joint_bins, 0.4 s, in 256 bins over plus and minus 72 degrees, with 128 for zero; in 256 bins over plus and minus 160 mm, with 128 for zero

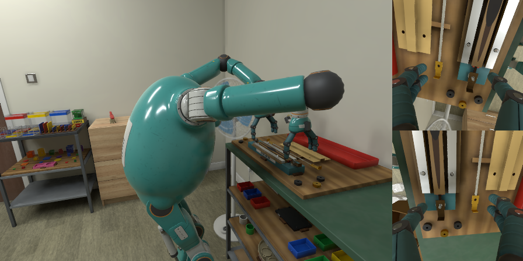R joints 99 75 -79 118 -89 78 -118, 452 -215 937, 11 1 -99, 99 6 11, 112, tips 0 -65 145, 12 64 147, -12 64 147. L joints 126 47 -106 108 -78 62 -93, 455 54 937, 11 -1 -99, -99 -11 -11, 111, tips 0 65 145, 12 -63 146, -12 -64 146. Torso joints 449. Base. Camera -149 -908 1280, 24 93 -28, 96 -26 -4

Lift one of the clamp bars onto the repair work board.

127 127 128 129 125 126 127 227 128 128 128 128 128 128 128 128 128 126 126 130 128 124 128 108 226 128 128 128 128 128 128 128 128 128 128 128 128 128
